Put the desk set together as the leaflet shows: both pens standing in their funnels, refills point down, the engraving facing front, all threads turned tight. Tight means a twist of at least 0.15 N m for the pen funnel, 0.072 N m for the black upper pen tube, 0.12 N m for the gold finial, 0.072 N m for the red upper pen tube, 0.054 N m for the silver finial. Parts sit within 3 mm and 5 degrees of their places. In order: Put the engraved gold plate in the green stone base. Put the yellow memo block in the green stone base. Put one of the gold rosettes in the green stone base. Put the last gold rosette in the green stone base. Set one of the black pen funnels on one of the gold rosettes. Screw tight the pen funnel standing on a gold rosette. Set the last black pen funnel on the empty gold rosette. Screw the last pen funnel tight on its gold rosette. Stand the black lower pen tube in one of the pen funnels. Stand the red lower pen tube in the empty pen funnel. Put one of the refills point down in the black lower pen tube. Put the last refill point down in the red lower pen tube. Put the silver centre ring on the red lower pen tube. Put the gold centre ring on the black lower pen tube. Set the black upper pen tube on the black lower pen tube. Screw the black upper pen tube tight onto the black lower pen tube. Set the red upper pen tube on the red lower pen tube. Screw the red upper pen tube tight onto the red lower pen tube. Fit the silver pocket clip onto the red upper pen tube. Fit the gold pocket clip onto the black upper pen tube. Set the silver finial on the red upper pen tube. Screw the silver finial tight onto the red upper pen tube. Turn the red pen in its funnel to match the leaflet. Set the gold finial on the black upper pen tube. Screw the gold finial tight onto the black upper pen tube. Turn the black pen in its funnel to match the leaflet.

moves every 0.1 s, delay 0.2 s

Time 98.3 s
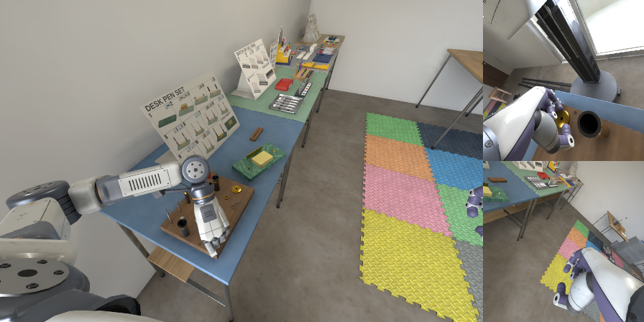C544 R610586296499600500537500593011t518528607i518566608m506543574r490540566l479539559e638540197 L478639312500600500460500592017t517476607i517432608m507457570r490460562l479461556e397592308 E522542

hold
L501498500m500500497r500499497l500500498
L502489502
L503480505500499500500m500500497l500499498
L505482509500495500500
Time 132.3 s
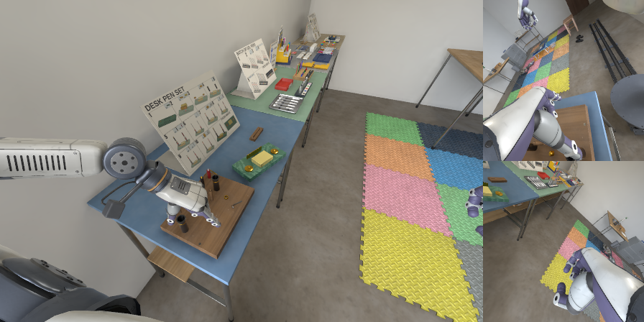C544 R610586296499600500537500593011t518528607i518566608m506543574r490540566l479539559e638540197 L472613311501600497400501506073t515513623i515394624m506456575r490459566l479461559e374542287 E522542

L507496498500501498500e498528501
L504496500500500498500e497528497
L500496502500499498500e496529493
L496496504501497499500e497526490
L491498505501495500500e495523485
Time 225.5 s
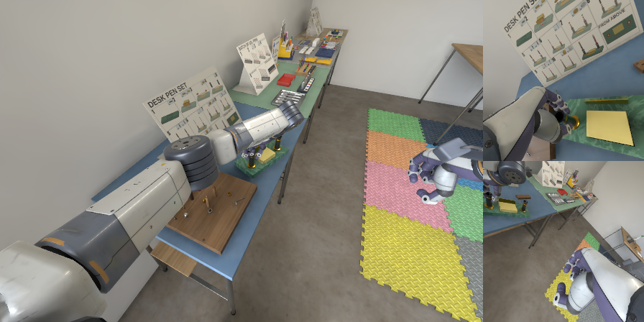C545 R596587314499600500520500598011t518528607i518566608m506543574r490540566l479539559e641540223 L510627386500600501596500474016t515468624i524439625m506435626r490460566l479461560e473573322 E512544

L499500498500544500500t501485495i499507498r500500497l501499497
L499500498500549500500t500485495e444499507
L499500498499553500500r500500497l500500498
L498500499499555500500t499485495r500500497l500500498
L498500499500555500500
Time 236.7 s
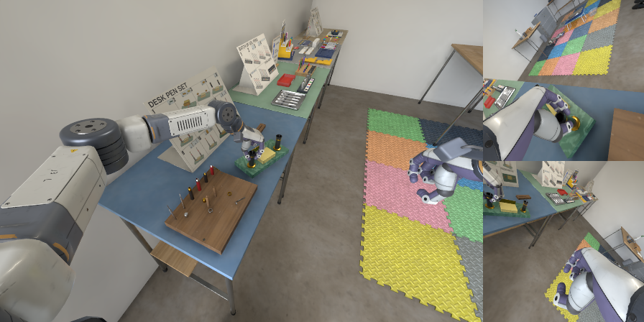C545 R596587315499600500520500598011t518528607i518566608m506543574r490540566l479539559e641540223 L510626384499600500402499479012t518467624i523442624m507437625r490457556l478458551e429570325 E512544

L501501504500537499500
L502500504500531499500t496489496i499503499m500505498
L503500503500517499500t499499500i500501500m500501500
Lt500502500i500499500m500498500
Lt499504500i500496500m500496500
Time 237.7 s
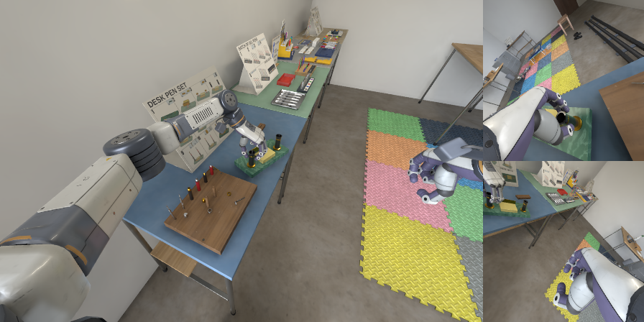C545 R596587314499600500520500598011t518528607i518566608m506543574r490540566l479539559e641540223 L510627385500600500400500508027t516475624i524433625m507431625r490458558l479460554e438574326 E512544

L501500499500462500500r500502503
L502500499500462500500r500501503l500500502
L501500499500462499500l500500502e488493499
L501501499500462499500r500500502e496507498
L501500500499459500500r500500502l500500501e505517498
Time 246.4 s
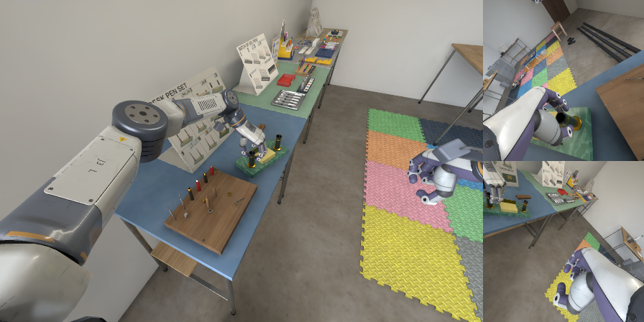C545 R596587314499600500520500598011t518528607i518566608m506543574r490540566l479539559e641540223 L510627385500600499403500525028t515474624i524432625m507432626r490460566l478461560e447559328 E512544

L501499499501461500500
L502500499500463500500
L502500499500472499500
L501500499500480500500
L500500500500483500500
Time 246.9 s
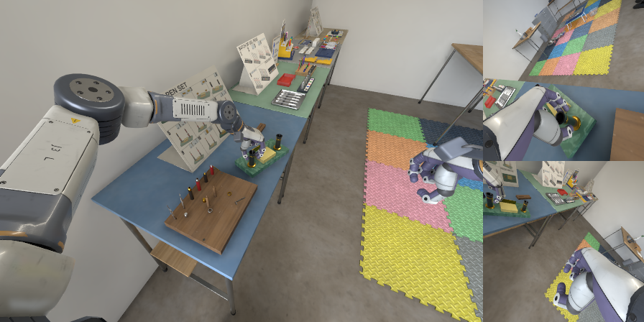C545 R596587314499600500520500598011t518528607i518566608m506543574r490540566l479539559e641540223 L510626385500600500411500454028t515474624i524432625m507432626r490460566l478461560e434541326 E512544

L500500500500483500500
L500500500500483500500e523477495
L500499500500483501500e513488497
L500500500500482500500e508493498
L500500501500481500500e509494498
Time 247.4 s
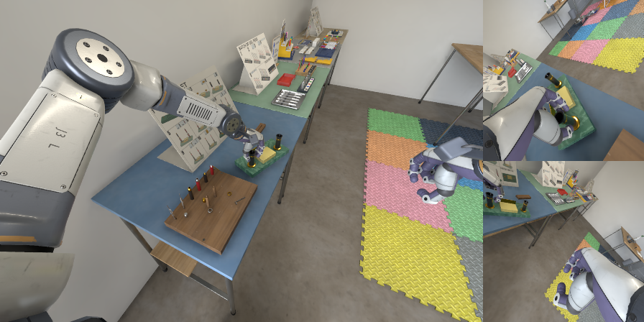C545 R596587314499600500520500598011t518528607i518566608m506543574r490540566l479539559e641540223 L510626384500600500430500429028t515474624i524432625m507432626r490460566l478461560e444529324 E512544

L501500500500481500500e510496499
L502499501500480500500e507500500
L501499500500480500500e503503501
L500501500500475500500e501511504
L501501501500462500500e503523507
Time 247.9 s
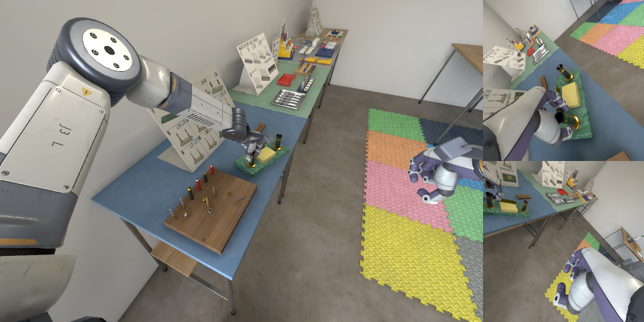C545 R596587314499600500520500598011t518528607i518566608m506543574r490540566l479539559e641540223 L511626384500600500459500409028t515474624i524432625m507432626r490460566l478461560e447528324 E512544

L502500501500450500500e509535509
L502500501500446500500e517544509
L501500501500446500500t500492500i500508500m500506499e528544506
L500502500499446501500t500493500i500507500m500502499
L500502499499448501500t500496500i500501500m500504499l501500499
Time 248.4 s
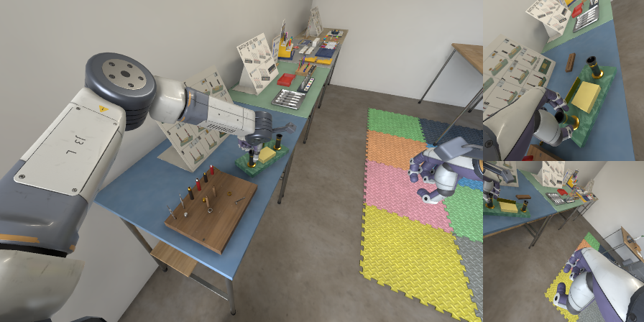C545 R596587314499600500520500598011t518528607i518566608m506543574r490540566l479539559e641540223 L511626385501600500538500407028t515474624i524432625m507432626r490460566l478461560e454546327 E512544

L502500499499455500500t501494498i499500499m499505498r500500497l501499498
Re500501500 L502500499500460500500t501488495i499503498m499510496l501499497e543530488
L501501499499470500500t501486495i499506498r500500497
L501502498499484500500t501487496i499508498m500513496r500500497l501500498e521518492
L501501497499503500500t500488496r500500497l500500498e495508502
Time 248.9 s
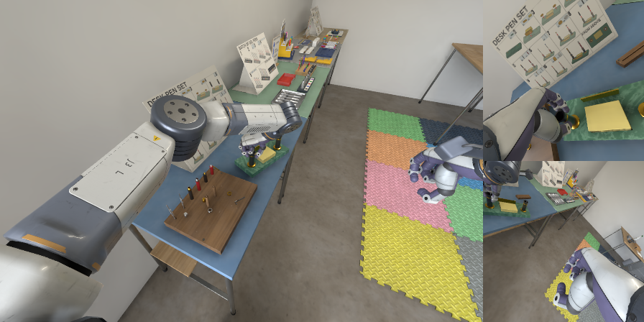C545 R596586314500600500520500598011t518528607i518566608m506543574r490540566l479539559e641540223 L511626386500600501594500467015t516465623i524436624m506434625r490460563l479460557e476560323 E512544

L501501497499523500500l500500498e469502511
L501501497500535500500r500500497l500500498
L501501498500543499500t498488496l500499498
L501501498499551499500
L500501498499554499500r500499498l500499498
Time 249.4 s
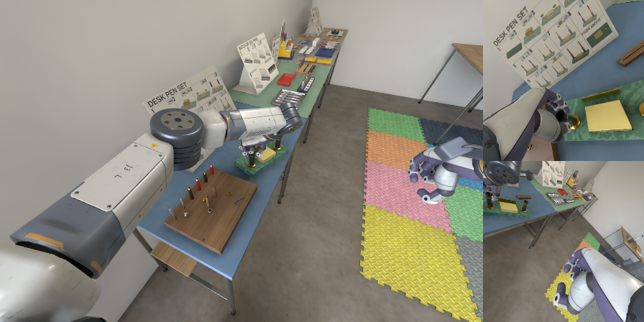C545 R596587314499600500520500598011t518528607i518566608m506543574r490540566l479539559e641541223 L511626385499600501582501442014t518465623i524438624m507435626r490460560l479460554e461560327 E512544

L500501498499554500500t498490497i499504499m499510496l500499498
L500501498500554500500t499488496m499511496r500499498e451493498
L500501498500554499500t499487495i499505498r499499499
L499501499499551499500t500485495i499506498m500512495
L499502500499544499500r499499499e473500495
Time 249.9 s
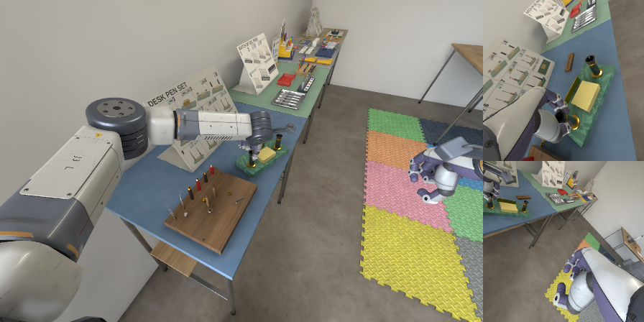C545 R596586314499600500520500598011t518528607i518566608m506543574r490540566l479539559e641541223 L511626385499600500496500400014t516466623i523438624m506435626r490459557l478459552e434556327 E512544

L499502500500539499500
L500501500500536499500
L500501501500534499500
L500501501500533499500
L500501501500534500500t499484495i500503500r500499499
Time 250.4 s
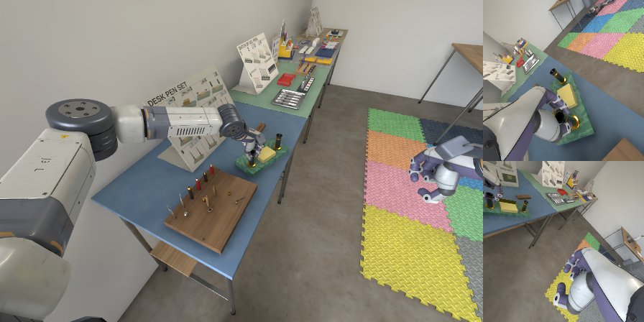C545 R596586314499600500520500598011t518528607i518566608m506543574r490540566l479539559e641540223 L510626384500600500428499431013t516466623i523440624m506436625r490458556l478458551e425559325 E512544

L501501502500537500500e515532500
L501500502500539499500e525537500
L500501502500538499500
L501502502500537500500
L502502502500535501500
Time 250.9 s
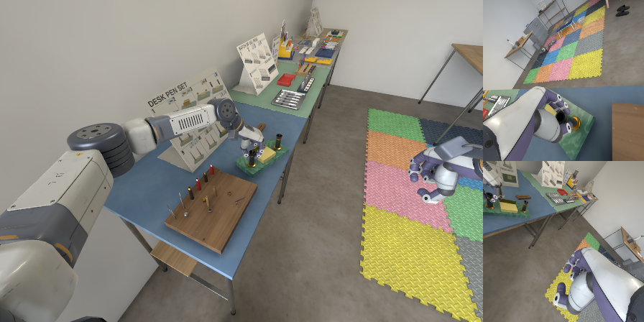C545 R596586315500600500520500598011t518528607i518566608m506543574r490540566l479539559e641541223 L510626385500600500400500491014t516467624i524440625m506437625r490457556l478458551e434573326 E512544

L502501501499527500500
L502501501499514500500
hold
Lt496483494m500509497
hold
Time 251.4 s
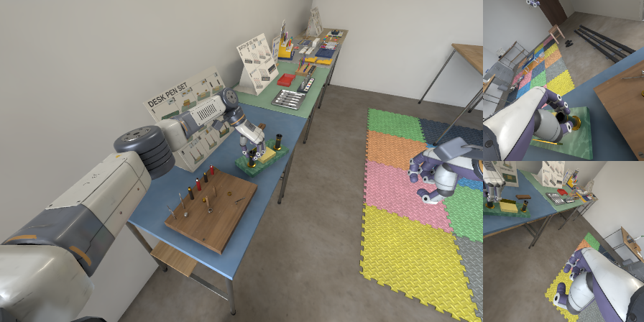C545 R596587315500600500520500598011t518528607i518566608m506543574r490540566l479539559e641541223 L509626385501600500406501535014t517467624i524440625m506437625r490457556l478458551e451571327 E512544

L501501501500500500500
hold
hold
hold
Lt497490497i499502499m500506498
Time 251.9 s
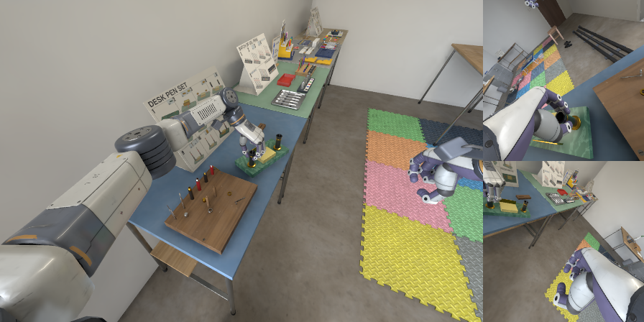C545 R596587315499600500520500598011t518528607i518566608m506543574r490540566l479539559e641541223 L509626385501600500407501535014t517467624i524440625m506436626r490457556l478458551e450572327 E512544

Lt500498500i500501500m500501500
Lt500502500i500498500m500498500
Lt500504500i500496500m500496500
Lt499504500i500495500m500495500
Lm500496500
Lt499502500
Li500499500
Li500499500r500501502l500500502
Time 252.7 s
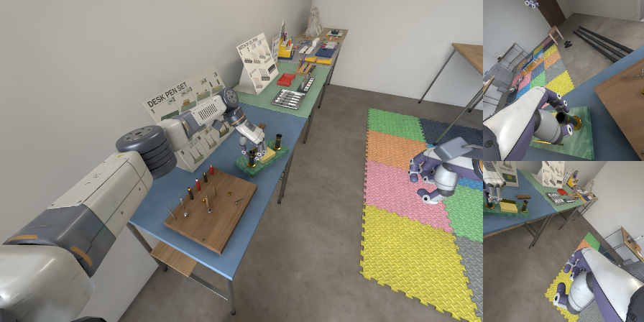C545 R596587314499600500520500598011t518528607i518566608m506543574r490540566l479539559e641541223 L510627385501600500406501535025t517472624i524435625m506431626r490457556l478458551e451572327 E512544

Lt499501500i500498500r500501504
Lt499501500r500502507l501502505
Lm500501499l500501503
Lt499501500r500500503l501503504
Lr500500502l501501503
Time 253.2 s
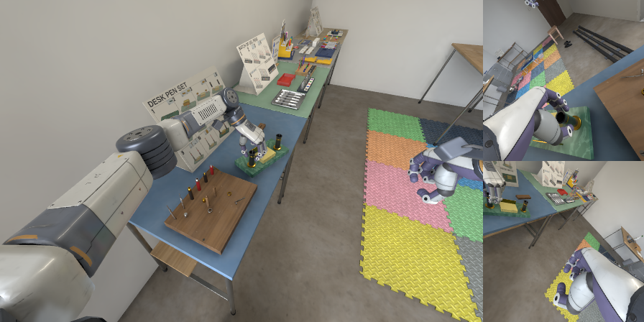C545 R596587314499600500520500598011t518528607i518566608m506543574r490540566l479539559e641541223 L509626385501600500406501535027t516474624i524433625m506431626r490460562l478460555e451572327 E512544

Lr500500502l501501503e499495501
Li500499500r500500502e498489502
L500499500r500500502e498487502
Ll500500501e500488502
Le500488501
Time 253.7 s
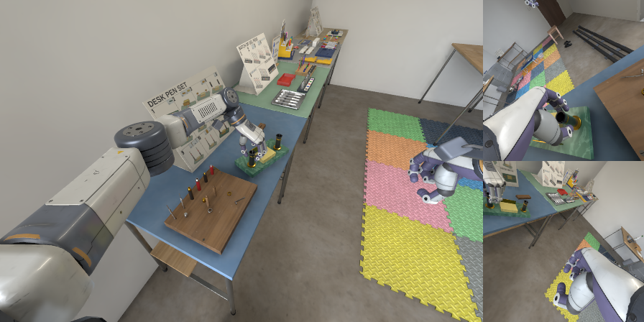C545 R596587314499600500520500598011t518528607i518566608m506543574r490540566l479539559e641541223 L509626385500600500406500535028t515474624i524432625m506432625r490459565l479461559e450568327 E512544

Le501489501
Le502489501
Le502489500
Le504490501
Le504490500
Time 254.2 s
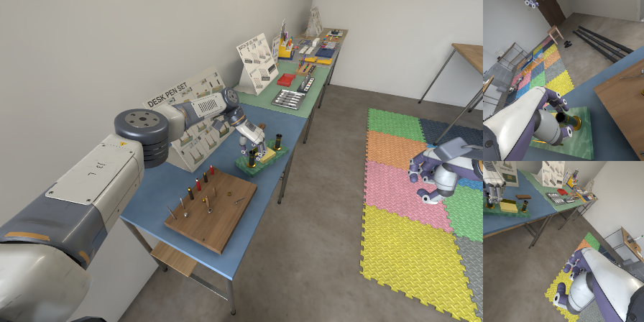C545 R596587314499600500520500598011t518528607i518566608m506543574r490540566l479539559e641541223 L510626385500600500406501535028t515474624i524431625m506432625r490459566l479461560e451563328 E512544

hold
hold
hold
hold
hold
hold
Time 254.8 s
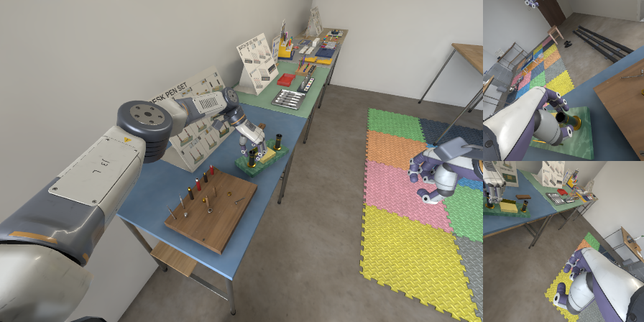C545 R596587314499600500520500598011t518528607i518566608m506543574r490540566l479539559e641541223 L510626385501600500406501535028t515474624i524431625m506432625r490459566l479461560e452559328 E512544

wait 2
L501500500
L502501500500499501500
hold
L500500500500499500500
L499500500
L499501499501497500500e488502501
L499502499501483501500e466499501
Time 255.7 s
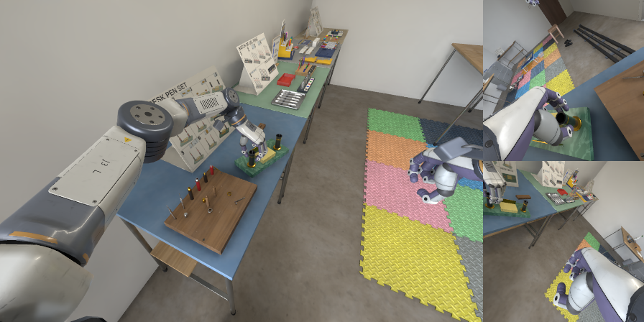C545 R596587314499600500520500598011t518528607i518566608m506543574r490540566l479539559e641541223 L510627385500600500406500534028t515474624i524431625m506432625r490459566l479461560e452559328 E512544

L499501499500469501500
L500499499500463499500
L501498499501460499500
L501499499501459500500e487460496
L501500499500465500500
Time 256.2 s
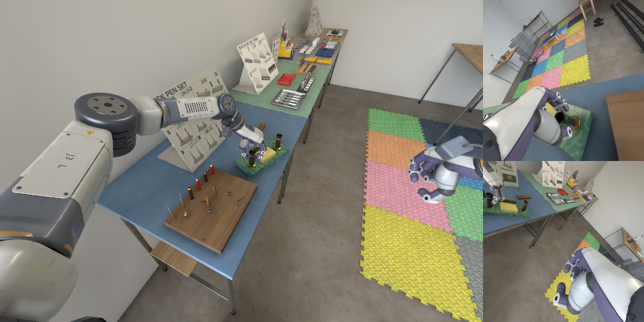C545 R596586314499600500520500598011t518528607i518566608m506543574r490540566l479539559e641540223 L510627385499600500402499482028t515474624i524431625m506432625r490459566l479461560e434552327 E512544

L501500499500475499500
L501501500500482499500
L500500501500484500500
L500500500500484501500
L500499500500484501500e520479495
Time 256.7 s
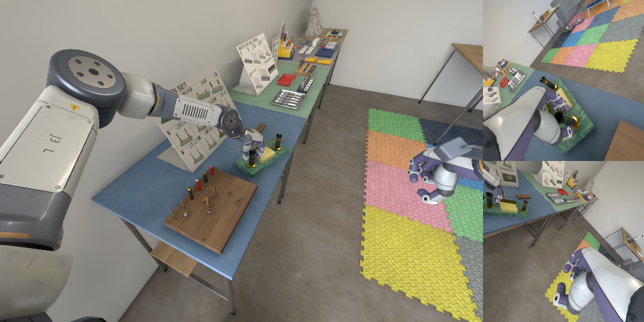C545 R596587314499600500520500598011t518528607i518566608m506543574r490540566l479539559e641541223 L510627384500600500421500439028t515474624i524431625m506432625r490459566l479461560e439535325 E512544

L500499500500484500500e509490497
L500500500500483500500e506495498
L500500500500481500500e509494498
L501500500500479500500e508497499
L501500500501478500500e503503501
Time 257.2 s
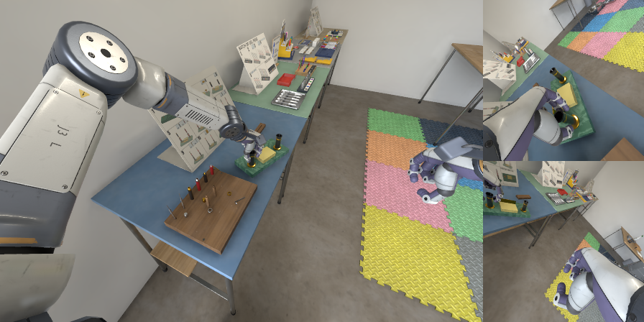C545 R596586314499600500520500598011t518528607i518566608m506543574r490540566l479539559e641540223 L510627384499600500440499420028t515474624i524431625m506432625r490459566l479461560e445528324 E512544

L502500500501479500500e500508503
L501500501500473500500e500515505
L501500501500459500500e504525507
L501500501501450500500e511537509
L502500501501446500500e519546508
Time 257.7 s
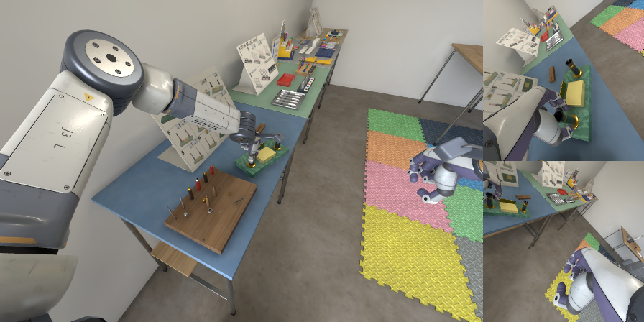C545 R596587314499600500520500598011t518528607i518566608m506543574r490540566l479539559e641541223 L511627384499600500492500400028t515474624i524431625m506432625r490459566l479461560e447534325 E512544

L501501501500445500500t500491500i500509500m500505500e530546504
L501502500499445500500i500510500
L501502499499449500500t500494499i499502500m500503499
L502501499500456500500t501487495i498503498m499507497r500500498l501499498
L502500499500462500500t503477490i497509496m499513494r500500497e544526488
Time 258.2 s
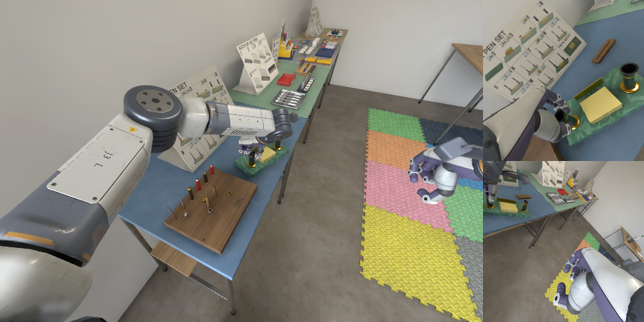C545 R596587314500600500520500598011t518528607i518566608m506543574r490540566l479539559e641541223 L511627385500600500579500439016t515467624i524438625m507434626r490459566l479461560e464554326 E512544

L501500499500470500500t503475489i498513495m499515494l501500497
L501500498499485500500t503475489i498515495m499518493r500500497l501500497e520516491
L501500497t502475489r500500497
Lt501475489l500500498
L501500498500502500500r500500497l500500498
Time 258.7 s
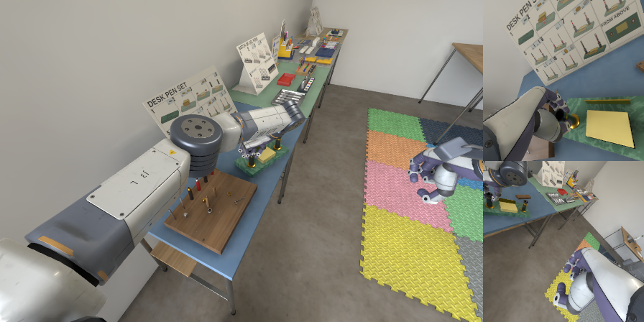C545 R596587314499600500520500598011t518528607i518566608m506543574r490540566l479539559e641540223 L511627385499600500597501478013t518464623i523437625m505436625r490460562l479461556e478564322 E512544

Lt499474489m500515494l500500498
hold
Lt498475488r500499498l500499498
hold
L501501498499507499500e490503505
L502501498499522499500t497475489m500515493r500499498l500499499
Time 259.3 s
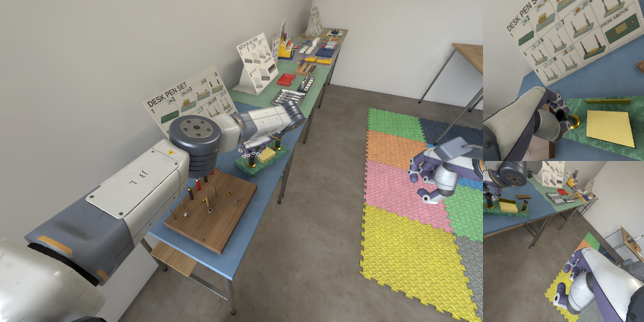C545 R596587314499600500520500598011t518528607i518566608m506543574r490540566l479539559e641541223 L511627385499600501597501476013t518464623i523437625m505436625r490460559l479460553e478563322 E512544

L501500497499535500500e456497514
L501500497499542500500
L501500497499545499500t497475489r499499499l500499499
L500500497499546499500
L500500497499545500500e456489503
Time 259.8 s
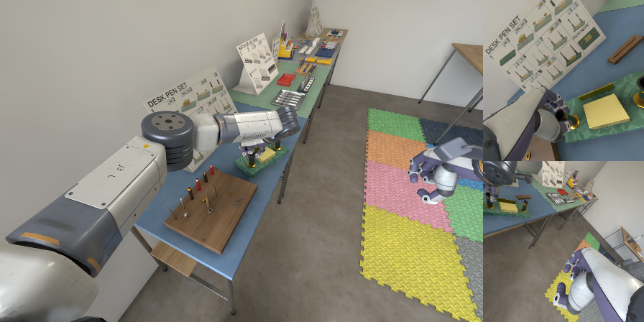C545 R596587314499600500520500598011t518528607i518566608m506543574r490540566l479539559e641541223 L511627385499600501573501431013t516464623i523438625m505436625r490458556l478459551e456562327 E512544

L500500497499539500500
L500500498499531500500
L500500498500527499500
L500500498500526499500
L500500498499527500500e478497497
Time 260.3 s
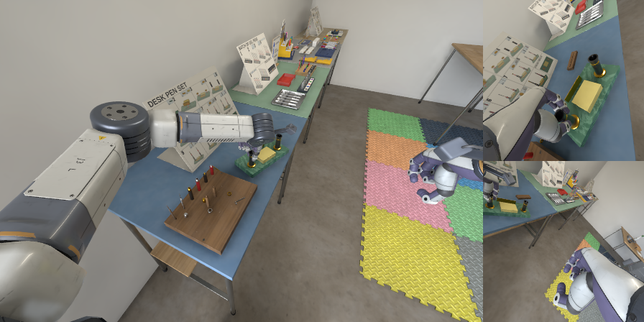C545 R596587314499600500520500598011t518528607i518566608m506543574r490540566l479539559e641541223 L511627385499600500517500402013t515465623i523438625m505436625r489457556l478458550e441559328 E512544

L500500499499527500500
L500500499500526500500
L499500499500526499500e484497497
L499500499499526499500
L500500500500525500500
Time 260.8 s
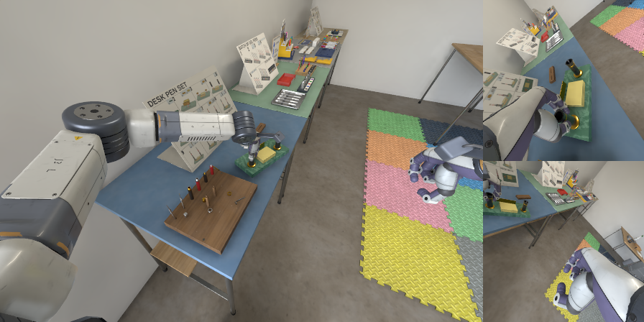C545 R596586314499600500520500598011t518528607i518566608m506543574r490540566l479539559e641540223 L510627384499600501466500406013t514465623i523439624m505435625r489457556l478458550e428558326 E512544

L500500500500525500500
L500500500500525500500
L500500500500525499500t500474489i499511496m500517492r500499500
L500500500500525499500
L500500501500525500500
